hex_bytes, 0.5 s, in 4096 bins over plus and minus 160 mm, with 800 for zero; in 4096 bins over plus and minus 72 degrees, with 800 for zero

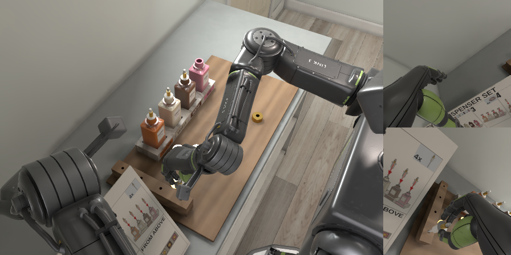R -35 766 440, 1 100 0, -79 1 61, 17, tips 15 31 124, 23 64 125, 6 63 125, -10 40 65, -21 39 59. L -216 509 243, 0 100 0, 86 0 -51, 96, tips 15 12 123, 21 -106 124, 4 -106 125, -13 -107 122, -28 -104 102. Base. Camera 920, -1 78 63, 100 1 0

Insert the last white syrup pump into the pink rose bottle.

800800800800800800F728068487FE7FD7AF7FE7FB7C97F9800800800805800809800800800800800800000800800800800800800800800800800800800800800800800800800
